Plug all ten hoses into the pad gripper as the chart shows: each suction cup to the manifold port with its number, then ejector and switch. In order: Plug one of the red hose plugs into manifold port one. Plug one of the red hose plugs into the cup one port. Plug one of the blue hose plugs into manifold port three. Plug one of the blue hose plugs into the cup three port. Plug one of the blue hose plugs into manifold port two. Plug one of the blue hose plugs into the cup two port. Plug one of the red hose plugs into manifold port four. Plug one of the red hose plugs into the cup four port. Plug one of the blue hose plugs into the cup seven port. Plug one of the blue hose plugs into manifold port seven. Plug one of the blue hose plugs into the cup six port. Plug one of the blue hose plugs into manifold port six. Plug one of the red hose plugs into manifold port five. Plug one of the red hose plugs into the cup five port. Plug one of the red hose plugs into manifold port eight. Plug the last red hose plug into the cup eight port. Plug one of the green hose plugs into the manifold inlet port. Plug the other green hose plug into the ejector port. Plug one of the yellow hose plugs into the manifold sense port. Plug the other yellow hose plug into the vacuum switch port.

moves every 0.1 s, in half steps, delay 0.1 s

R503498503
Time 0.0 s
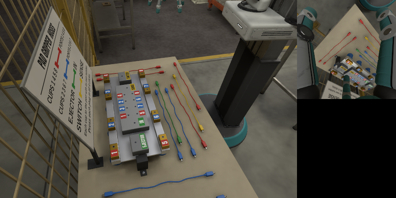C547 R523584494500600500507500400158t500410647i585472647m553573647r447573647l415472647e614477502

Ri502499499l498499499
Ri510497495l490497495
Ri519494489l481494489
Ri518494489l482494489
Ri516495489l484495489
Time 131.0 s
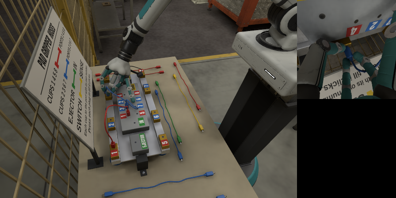C547 R457639393458577453449436442027t500482644i611464631m514519646r486519646l387463629e551514418

Rt500496502i501500499r500499500
Rt500497501m501503501r499501501
R503498500t500496500m502503500r498501500
R503494500
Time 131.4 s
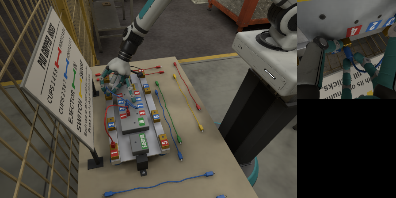C547 R457639393458577453449437442033t500476646i613463629m514521646r486520647l387463629e551514418

R502488501t500496501m502502500
R502478501t500497501
R505464504t500500501m501501501
R508448506t500502500
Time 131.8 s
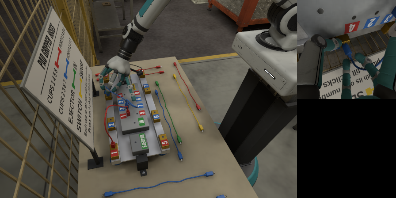C547 R457636393458577453449437442038t500472647i613463629m516522646r485521646l387463629e552512418

R513436513
R516434518
R518434519m500499500
R519436521
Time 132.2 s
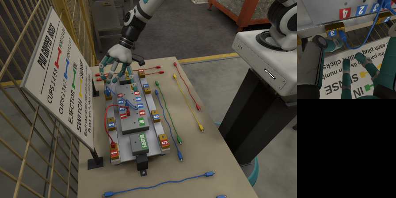C547 R460624396457577453449436442038t500473647i613463629m516523647r484521646l387463629e558504419

R513452516m499498500
R507478508
hold
hold
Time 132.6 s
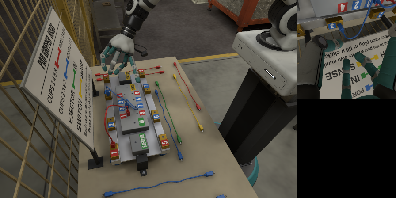C547 R462616399458577453449437442036t500473647i613463629m515521647r484521646l387463629e563499420

R504496498
R509494489500498500500
R515490476502494501500
R521486458504488501500
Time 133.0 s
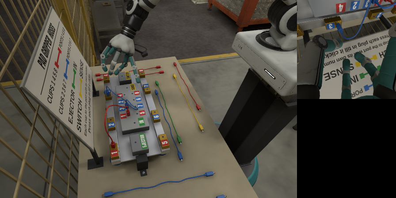C547 R463615397458577452449437442036t500473647i613463629m515521647r484521646l387463629e564498419

R527482445506482502500
R529480436512476502500
R532480436516472503500
R529480439519468505500
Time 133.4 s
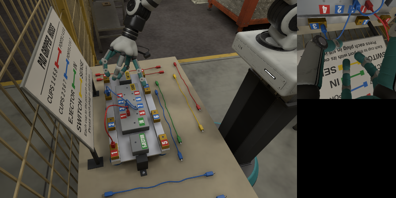C547 R468612385464580452459441431036t500473647i613463629m515521647r484521646l387463629e567495414

R528482443519468505500
R527482445521468506500
R528484443521470506500
R528488443519470508500
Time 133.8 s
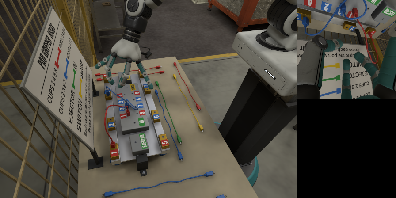C547 R474609372471586457480451415036t500473647i613463629m515521647r484521646l387463629e571492408

R527490442519468508500
R527492445519468508500
R527492445519470508500
R528494443519470508500
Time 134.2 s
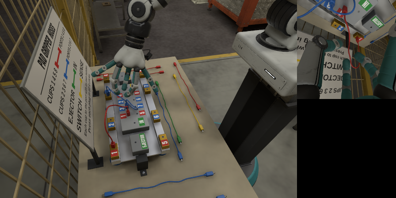C547 R479607360475590464503464407036t500473647i613463629m515521647r484521646l387463629e574490402

R528494443519468508500
R527494445518468509500
R527492445518470509500
R528494446517470511500
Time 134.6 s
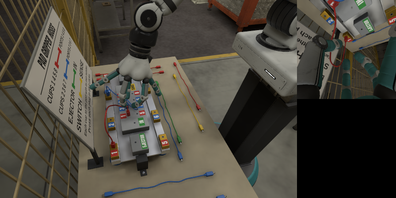C547 R485607347477593472527478406036t500473647i613463629m515521647r484521646l387463629e577489395

R528494446518468512500
R528494446518468512500
R528494443516470513500
R530496444516470513500
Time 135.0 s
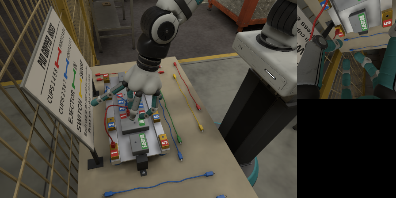C547 R490606335474594479549494413036t500473647i613463629m515521647r484521646l387463629e580489389

R528494446517470514500
R530494444516470515500
R530494444514468514500
R530496444514468514500
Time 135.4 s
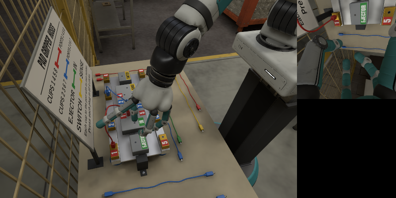C547 R496605322469594484567510427036t500473647i613463629m515521647r484521646l387463629e583489383

R530494444513470516500
R529494441512470517500
R531494443512468517500
R531494443513468519500
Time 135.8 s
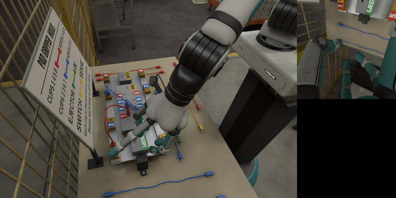C547 R501604310462591486580525446036t500473647i613463629m515521647r484521646l387463629e587490378

R531494443513470519500
R531494443512470517500
R531496443512470517500
R529496441510470519500
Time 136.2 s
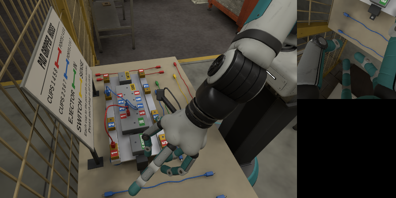C547 R507603297453587485586541468036t500473647i613463629m515521647r484521646l387463629e590491372

R528496440510470519500
R519502445510470519500
R505512453511470522500
R480528461512472523500
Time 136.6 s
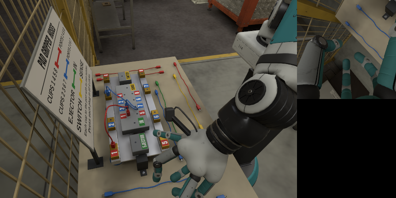C547 R511604284445582481584554492036t500473647i613463629m515521647r484521646l387463629e593494366

R460542467515474523500
R439556474515478523500
R425562481514480521500
R422568485510486519500
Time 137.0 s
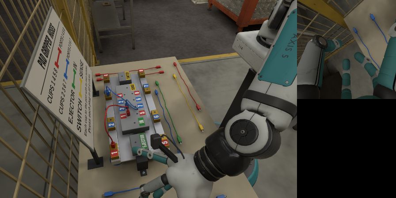C547 R501614277436574480573567514036t500474647i613463629m515521647r484521646l387463629e588503358

R423572487507492516500
R430578485
R436582487501502506500
R444588490497504503500
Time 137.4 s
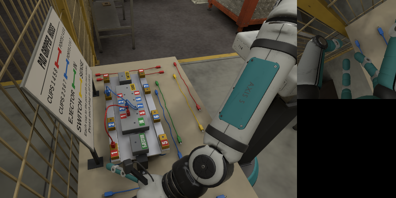C547 R484630273431570480567571521036t500474647i613463629m515521647r484521646l387463629e577520350

R452590492497504503500
R463584495497504503500
R474574497
R486554501496502502500
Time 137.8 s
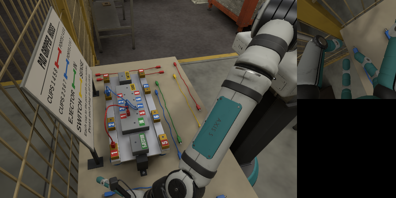C547 R475649271430569482566573519036t500474647i613463629m515521647r484521646l387463629e570541346

R495532503
R500512503
hold
hold
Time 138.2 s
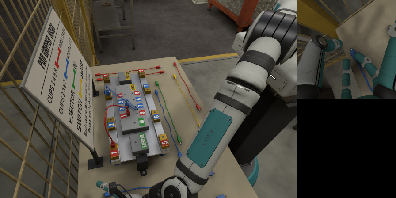C547 R474656271429568481566573518036t500474647i613463629m515521647r484521646l387463629e569549345

hold
hold
hold
R501496506
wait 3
R499510502500502500500
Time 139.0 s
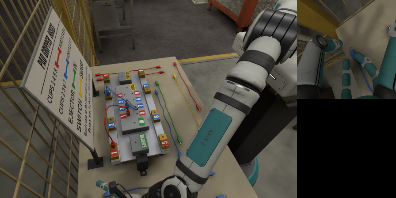C547 R473655271429568481566573518036t500474647i613463629m515521647r484521646l387463629e569549345

R497520500
R499526502499502502500
R500522503
R503516503
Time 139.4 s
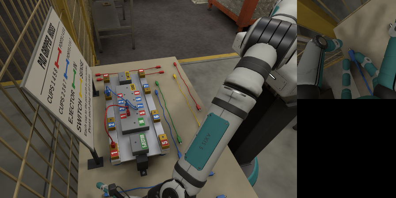C547 R473659271429568482566574517036t500474647i613463629m515521647r484521646l387463629e568553344

R502508501t500503500m499498500r501499501
R503506503t500506499m497497500r503497500
R505508504m497497500
Rt500505500m496497500r503497500
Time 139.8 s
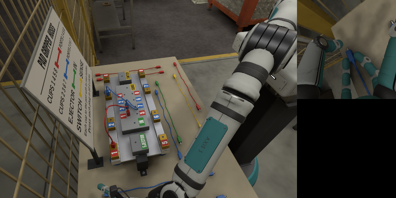C547 R473662271428567482566574516031t500476647i613463629m515518646r485518646l387463629e568556344

Rt500504500m499502500r500502500
Rt500504500
Rt500505500
Rt500505500m500503501r500503501
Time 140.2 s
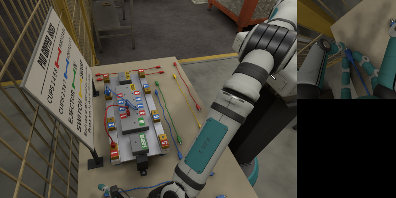C547 R473662271429568482566574516023t500482646i613463629m513515646r486515645l387463629e568556344

Rt500505500
Rt500505500r500503501
Rt500505500
Rt500505500r500503501
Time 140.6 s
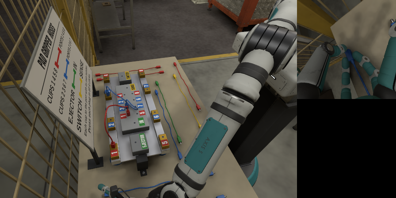C547 R473662271429568482566574516019t500488647i613463629m513515646r486516646l387463629e568556344

Rt500505500
Rm499502501
Rt500493500m495496501r506495500
Rt500491501m494495501r508494500
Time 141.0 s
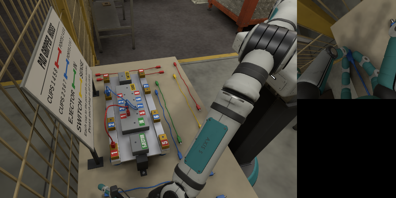C547 R473662271429568482566574516016t500494647i613463629m513515646r486516646l387463629e568556344

Rt500493500m493495500r508494500
R502498504m493497499r508496500
R502496504m492498498r508497498
R502492504r509498498
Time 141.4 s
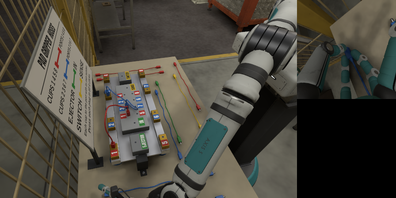C547 R473663271428568482566574516015t500486647i613463629m512511648r488511648l387463629e568556344

R500486503m491499497r509498497
R500474503r510499497
R502462501m490499496r511499496
R503450503m489499496
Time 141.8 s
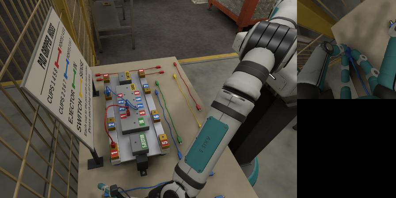C547 R473660271428567482565574516015t500486647i613463629m512511648r488511649l387463629e569554344

R503448503m488499495r512499495
R502466504r512499495
R502488504m487500495r513499495
Rm487500495r513500495
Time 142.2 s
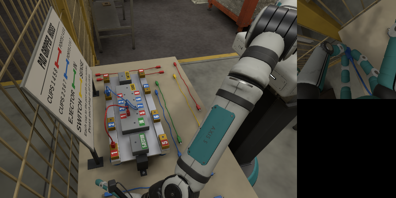C547 R473652271428567482565574516015t500486647i613463629m512511648r488511648l387463629e569547345

Rm486500495r514500495
Rm485499494r514499494
Rm484499494r515499494
R503496505
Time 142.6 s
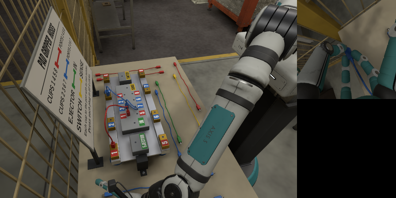C547 R473652271428567482565574516016t500486647i613463629m512512647r489512647l387463629e569547345

R507490513m483499494r516498494
R515484525498502499500
R526476544495508493500m482498494r517498493
R535468559492512488500m482498493r518498493
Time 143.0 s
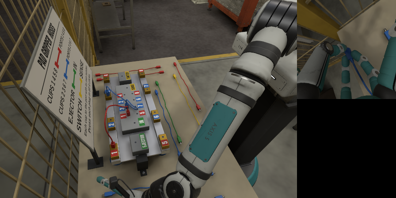C547 R474650273429568482566574516016t500486647i613463629m512512647r488512647l387463629e570543346

R540462568488518483500m481498493
R543462574485522477500r519498493
R543462574485524475500m480497492r519497492
R542462572483524473500r520497492
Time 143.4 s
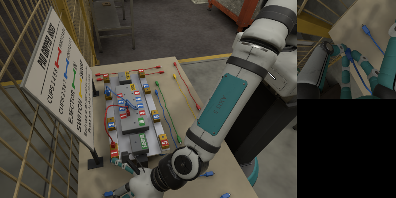C547 R483644286435574484575566501016t500486647i613463629m512513647r488512647l387463629e572526352

R542462572483526473500m479497492
R542464572483526473500r521497492
R540464571485524475500m478497491r521497491
R539464570483524476500r522497491
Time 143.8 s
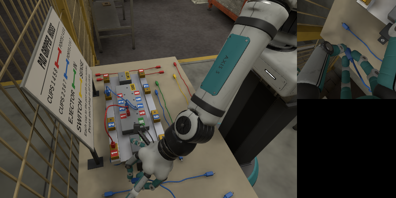C547 R492636301446583485584550479016t500486647i613463629m511513648r488513647l387463629e575510361

R538466564485522477500m477496491
R536470563486520479500m477496490r523496490
R533472558486520479500
R531472554486520479500m476496489r524496489
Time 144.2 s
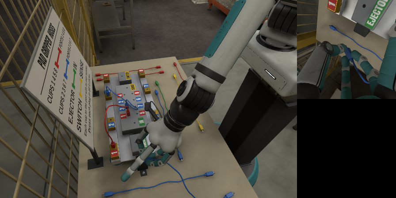C547 R500630314457589482586533460016t500486647i613463629m511513648r488513647l387463629e578499371

R530472552488518480500r525496489
R530474552490518481500
R531472556488518480500m475496488r526495488
R535470559486520479500
